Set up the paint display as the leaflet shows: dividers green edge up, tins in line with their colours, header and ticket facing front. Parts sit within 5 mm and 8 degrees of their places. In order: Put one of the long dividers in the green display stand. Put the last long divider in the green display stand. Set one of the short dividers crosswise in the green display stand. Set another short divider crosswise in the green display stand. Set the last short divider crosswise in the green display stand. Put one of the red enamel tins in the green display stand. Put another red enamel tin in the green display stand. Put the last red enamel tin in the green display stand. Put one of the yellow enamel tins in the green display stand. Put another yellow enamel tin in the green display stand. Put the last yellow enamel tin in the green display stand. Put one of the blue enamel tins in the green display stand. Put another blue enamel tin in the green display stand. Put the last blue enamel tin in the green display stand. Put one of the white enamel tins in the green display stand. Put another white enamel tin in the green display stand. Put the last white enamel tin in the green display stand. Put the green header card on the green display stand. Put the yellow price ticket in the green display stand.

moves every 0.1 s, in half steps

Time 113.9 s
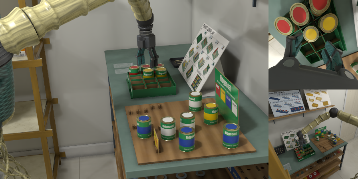C522 R511645708501600500576500435071e488535604

R540460417500512500500
R547480403501514502500e534466418
R549490402499516503500e533476416
R548500400498516501500e529480420
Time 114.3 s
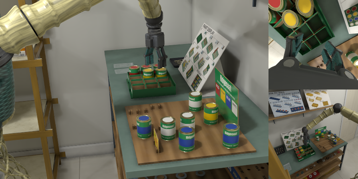C522 R522641688500600501568500427071e494526588

R547502403498514501500
R547498403500514500500
R548498400500516500500e519482423
R549498402500516500500e518488421
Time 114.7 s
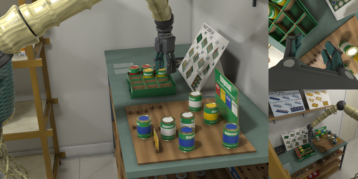C522 R531641669500600501561501421071e499521571

R547500403498516501500e516490422
R546500401498516501500e512490423
R546500401498514501500e511492424
R546500401498514501500e509494425
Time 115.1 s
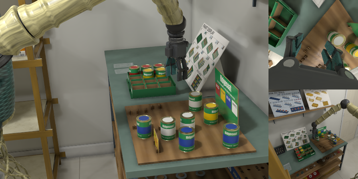C522 R543641645500600501550501414071e502519554

R548496404500514500500e507494426
R549500402499516498500e504498425
R549500402499516498500e503500426
R545500403498516501500e502502428
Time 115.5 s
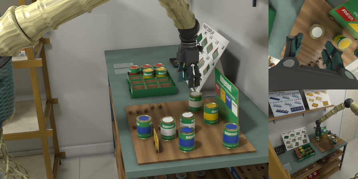C522 R553641624500600501540501408071e503519537

R545498403498514501500e500504429
R546500405500514500500
R544506406500514500500
R538512420500512500500
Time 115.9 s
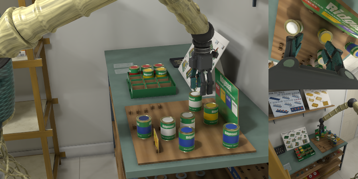C522 R562642606500600501531501405071e503520522

R531518434497510499500e502516462
R520522457497508499500e505518478
R511524477
R503514492
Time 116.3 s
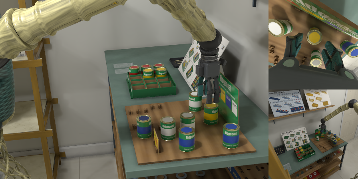C522 R568647596500600501526501403071e504524517

R499506498
hold
hold
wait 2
R499498503
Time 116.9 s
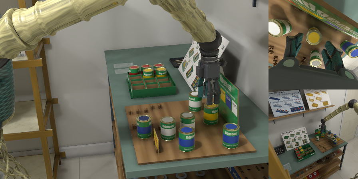C522 R568647596500600500526500403071e504524517

R497496504
hold
hold
hold
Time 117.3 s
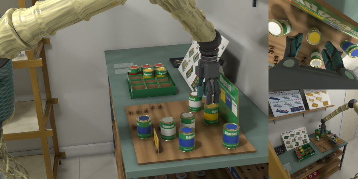C522 R567647596500600500526500403071e504524517

R498522501
R498546501
R498554501
R500542500
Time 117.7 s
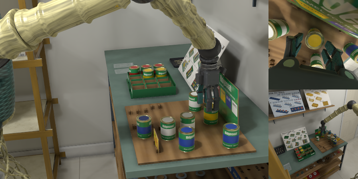C522 R567656596500600500526500403071e506527520

R497524499
hold
hold
hold
R498500501500500500472
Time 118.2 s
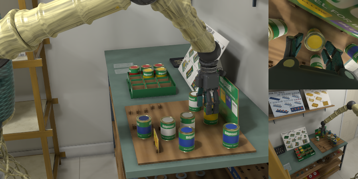C522 R567658596500600500526500403071e506528521

hold
hold
hold
hold
hold
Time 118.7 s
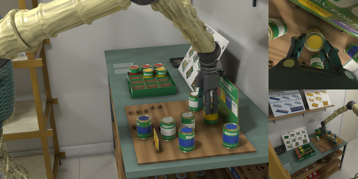C522 R567658596500600500526500403056e506528521

R501478502e496494491
R499454503e491482485
R497428504e484466481
R492410511e482456484
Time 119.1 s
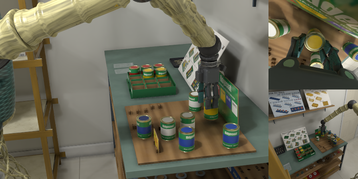C522 R567652596500600501526500403056e505525518

R477412535499496498500e482456500
R461430563499490498500
R449458579498486501500
R443476591500486500500e497478555
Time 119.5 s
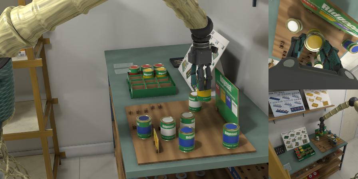C522 R560635607501600500532500405056e501516522

R441492594500486500500e500488560
R442498592500486500500e499492564
R442498592501486502500e498492565
R440498593502486499500e496492566
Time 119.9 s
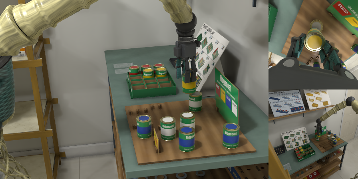C522 R549635624501600500540499408056e501514536

R439498595502486499500e495494569
R440498593500486500500e494498571
R440496593500484500500e492498572
R442498592500486500500e489500571
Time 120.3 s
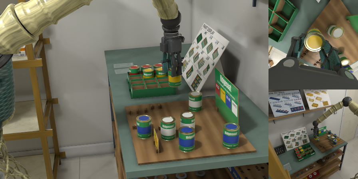C522 R534635647501600500551499414056e499513551

R442498592502486499500e488502572
R442496592502486499500e487504570
R441496590500486500500
R442498592501486502500
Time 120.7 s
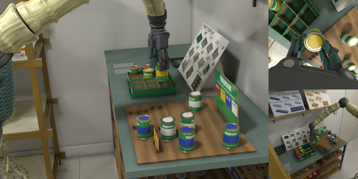C522 R522635666501600500560499420056e496513568

R442498592502486499500e483512572
R442498592502486499500
R442498592500486500500
R442498592500486500500e473516575
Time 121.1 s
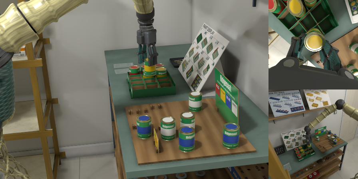C522 R509635686500600500568500427056e491516584

R442500592502486499500e476522571
R445500586502486499500
R452500576502488499500
R458506562502490499500
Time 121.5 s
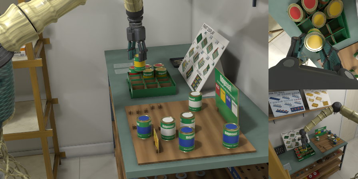C522 R497635704501600500575499434056e485520599

R469510548502492499500
R481512529e494520525
R491508513500498500500
hold
